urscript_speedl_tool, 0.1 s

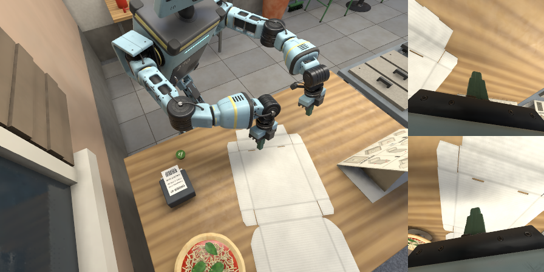R 214 727 379, 3 96 -27, 82 13 56, 0. L 472 724 555, 25 96 -13, 81 -13 57, 0. Base. Camera 835, -4 86 52, 100 4 0

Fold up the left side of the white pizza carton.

speedl(in_tool([0.000, 0.000, 0.000, 0.00, 0.00, 0.00]), a=5) # right
rq_move(254) # right
speedl(in_tool([0.000, 0.000, 0.000, 0.00, 0.00, 0.00]), a=5) # left
rq_move(255) # left
set_base([0.030, 0.010, -0.06])
